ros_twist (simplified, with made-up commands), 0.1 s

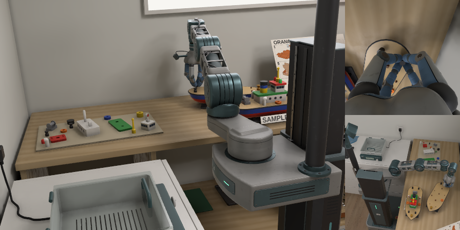R 15 -687 104, 1 0 -100, -69 -72 0, 8, tips 0 -13 157, 13 0 157, 0 14 157, -14 0 157. Base. Camera 548 1013 557, -22 -92 -32, -97 25 -4

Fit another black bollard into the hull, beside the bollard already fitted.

twist: {linear: {x: -0.002, y: 0.004, z: -0.011}, angular: {x: 0.00, y: 0.00, z: 0.00}}
gripper: {position: 0.000}
thumb: {thumb_x: 0.000, thumb_y: 0.000, thumb_z: 0.000}
index: {index_x: 0.000, index_y: 0.000, index_z: 0.000}
middle: {middle_x: 0.000, middle_y: 0.000, middle_z: 0.000}
ring: {ring_x: 0.000, ring_y: 0.000, ring_z: 0.000}
cmd_vel: {linear: {x: 0.000, y: 0.000}, angular: {z: 0.00}}
